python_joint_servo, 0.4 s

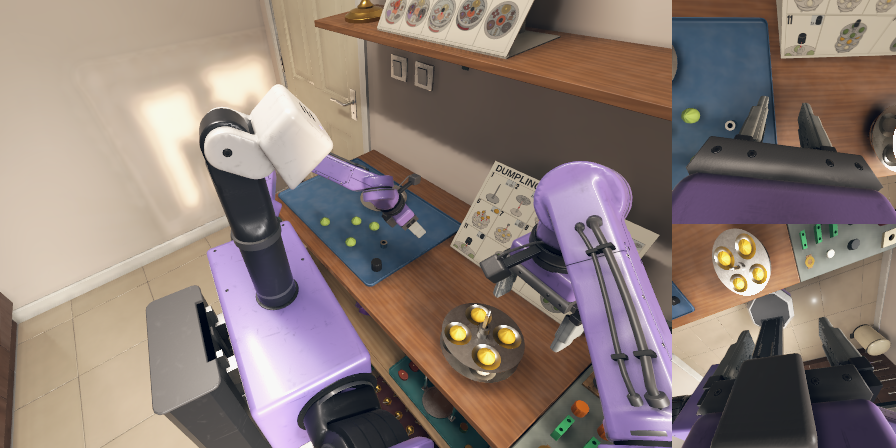R joints 152 54 67 112 0 -131 103, 369 -209 398, 0 0 -100, 0 -100 0, 94. L joints 128 69 49 132 47 70 44, 496 240 161, 55 -5 -84, -9 -100 0, 43. Torso joints 766. Base. Camera 22 -379 863, 27 71 -66, 90 -43 -10
right.servo_j([2.645, 0.936, 1.171, 1.951, 0.001, -2.279, 1.805])
right.gripper.move(0.094)
left.servo_j([2.234, 1.207, 0.853, 2.296, 0.819, 1.224, 0.765])
left.gripper.move(0.043)
torso.move(0.766)
base.move(0.000, 0.000, 0.000)

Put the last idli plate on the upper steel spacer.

left.servo_j([2.242, 1.405, 0.763, 2.163, 0.654, 1.199, 0.752])
